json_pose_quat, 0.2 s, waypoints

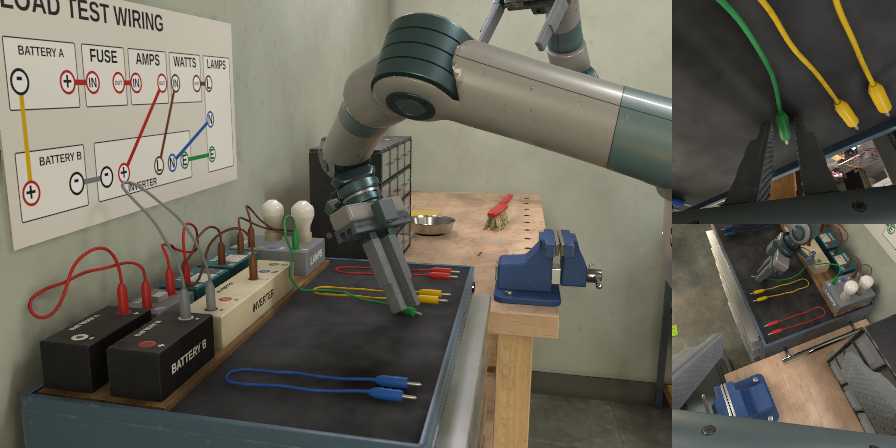R 391 -316 428, 33 56 -76, 86 -51 0, 128. L 527 117 17, -43 26 -86, -51 -86 -1, 21. Base. Camera 362 1097 344, 26 -94 -20, -96 -27 -1
{"right": {"position": [0.391, -0.316, 0.428], "rotation": [0.171, -0.816, -0.465, -0.298], "gripper": 0.128}, "left": {"position": [0.527, 0.117, 0.017], "rotation": [0.071, -0.932, 0.253, 0.250], "gripper": 0.021}, "base": [0.000, 0.000, 0.000]}

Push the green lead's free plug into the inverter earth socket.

{"right": {"rotation": [0.170, -0.816, -0.465, -0.297]}, "left": {"gripper": 0.000}}
